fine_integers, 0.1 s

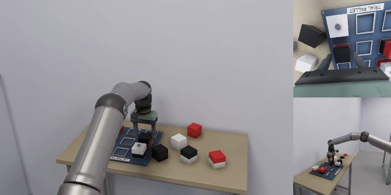R 747 41 60, 3 0 -100, 3 100 0, 70. Base. Camera -368 -335 775, 87 28 -41, 29 -96 -4
74722,4075,6027,536,31141,45,6974,0,0,0

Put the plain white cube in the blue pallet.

75025,2327,9325,2273,30726,-182,6974,-14,0,0
